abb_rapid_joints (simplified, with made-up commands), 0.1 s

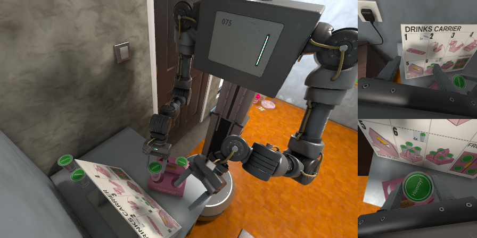R joints 0 -1 -20 107 -1 -83 -3, 469 -104 923, 39 16 -91, 40 -92 1, 64. L joints 19 16 -28 118 -50 -72 67, 533 90 1064, 69 -28 -67, -38 -93 0, 72. Torso joints 942. Base. Camera 732 178 1581, -60 -41 -69, -60 80 6
T_ROB_R: MoveAbsJ [0.4,-1.3,-20.0,106.5,-0.7,-82.6,-3.0], v10, fine, tool0;
T_ROB_R: g_MoveTo 63.6;
T_ROB_L: MoveAbsJ [18.9,15.7,-28.5,118.1,-50.3,-72.4,67.0], v10, fine, tool0;
T_ROB_L: g_MoveTo 72.1;
Set_torso [941.9];
Set_base [0.0,0.0,0.0];

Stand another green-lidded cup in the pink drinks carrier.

T_ROB_R: MoveAbsJ [0.3,-0.5,-27.6,106.8,0.2,-82.4,-0.5], v400, fine, tool0;
T_ROB_R: g_MoveTo 62.0;
T_ROB_L: MoveAbsJ [18.9,15.7,-28.5,118.2,-50.3,-72.4,67.0], v10, fine, tool0;
Set_base [-0.1,0.0,0.0];
